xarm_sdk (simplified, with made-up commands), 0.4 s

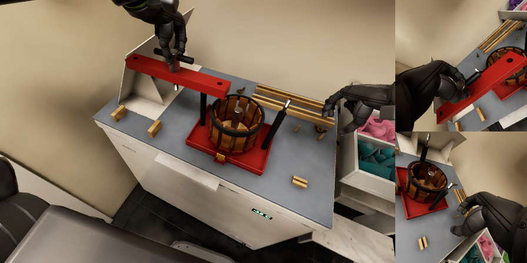R 453 -187 254, 0 0 -100, 91 42 0, 36, tips 13 15 105, 20 64 105, 5 64 105, -8 34 56, -18 33 50. L 467 183 334, -4 0 -100, -98 17 4, 18, tips 13 -23 104, 19 -54 105, 5 -54 105, -9 -36 47, -18 -35 43. Base. Head 17 52. Camera 126 23 546, 58 18 -79, 29 -96 0
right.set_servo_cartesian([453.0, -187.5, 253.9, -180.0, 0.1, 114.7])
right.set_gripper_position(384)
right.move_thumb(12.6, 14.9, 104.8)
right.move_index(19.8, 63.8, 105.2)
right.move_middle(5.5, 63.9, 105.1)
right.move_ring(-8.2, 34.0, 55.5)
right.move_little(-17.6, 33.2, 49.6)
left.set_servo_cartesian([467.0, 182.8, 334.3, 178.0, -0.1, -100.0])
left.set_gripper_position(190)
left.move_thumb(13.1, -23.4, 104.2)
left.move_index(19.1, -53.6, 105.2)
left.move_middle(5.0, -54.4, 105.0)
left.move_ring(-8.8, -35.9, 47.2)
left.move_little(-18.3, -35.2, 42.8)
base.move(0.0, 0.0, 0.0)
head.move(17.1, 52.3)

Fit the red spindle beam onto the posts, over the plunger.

right.set_servo_cartesian([452.6, -188.0, 254.0, -180.0, 0.0, 114.7])
right.set_gripper_position(389)
right.move_thumb(12.4, 15.0, 104.8)
right.move_index(19.7, 63.8, 105.2)
right.move_middle(5.4, 64.0, 105.0)
right.move_ring(-8.3, 34.0, 55.7)
right.move_little(-17.7, 32.8, 48.8)
left.set_servo_cartesian([494.3, 94.7, 353.9, 178.8, -0.4, -99.5])
left.set_gripper_position(30)
left.move_thumb(16.1, -51.9, 92.2)
left.move_index(17.0, -38.2, 99.2)
left.move_middle(4.2, -41.1, 98.8)
left.move_ring(-9.0, -35.4, 46.8)
left.move_little(-18.0, -35.3, 42.9)
base.move(0.0, 0.1, 0.0)
head.move(17.0, 52.3)
